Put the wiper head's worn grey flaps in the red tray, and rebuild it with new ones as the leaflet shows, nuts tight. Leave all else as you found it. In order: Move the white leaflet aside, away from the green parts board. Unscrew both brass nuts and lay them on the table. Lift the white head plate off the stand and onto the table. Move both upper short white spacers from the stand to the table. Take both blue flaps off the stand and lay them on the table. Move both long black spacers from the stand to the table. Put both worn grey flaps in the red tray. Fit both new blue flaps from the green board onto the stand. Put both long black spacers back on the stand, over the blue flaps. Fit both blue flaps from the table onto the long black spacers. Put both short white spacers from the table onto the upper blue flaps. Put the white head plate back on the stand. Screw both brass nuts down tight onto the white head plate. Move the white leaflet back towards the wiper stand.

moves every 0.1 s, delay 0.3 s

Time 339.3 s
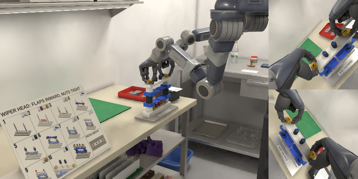C516 R545603692500600500403500523022t513528624i523566625m506564625r490541557l479541552e644542716 L520603654500600500562500421022t516473624i524437625m506435625r490459557l479459552e584593589

R498499497501553500500e448517481 L499499499500553499500m500506498
R498499497501553500500 L499499499500553499500
R498499498501553500500e451513473 L500499499500553499500
R498499498500553499500e454504474 L500499499500553499500
R499499498500545499500e461485484 L499499499500545500500
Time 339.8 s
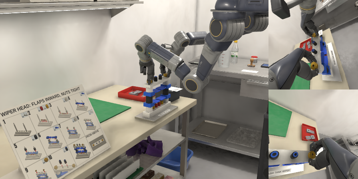C516 R545603692499600499463500593022t514528624i523565625m506564625r490542556l478542551e625554710 L520604654499600499471499404022t516473624i524437625m506435625r490457556l478458551e569588594

R499499498501525500500 L499499499500524500500
Re491492498
hold
hold
R498499499500495499500t502508498i500496499m500496498e500493503 L500499499499495500500t499493498i499505499m500504498
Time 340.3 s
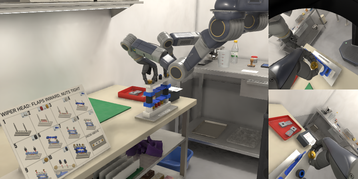C516 R545603691499600500534500594022t514528624i523566625m506564625r490542556l478542551e606554700 L520604654500600500416500446022t517472624i524436625m506435625r490457556l478458551e553575600

R498499499500487500500t500501500i500499500m500499500 L500499499499488500500t500499500i500501500m500501500
R498499499500471500500t500499500i500501500m500501500e516488515 L500499500500471500500t500501500i500499500m500499500
R498499499500455500500t500497500i500503500m500503500 L500499500500455500500t500503500i500497500m500498500e532524492
R500499499500448500500t500496500i500504500m500503500 L501500499499448500500t500503500i500497500m500496500
R502499499500447500500i500502500e544483523 L502500498499447500500
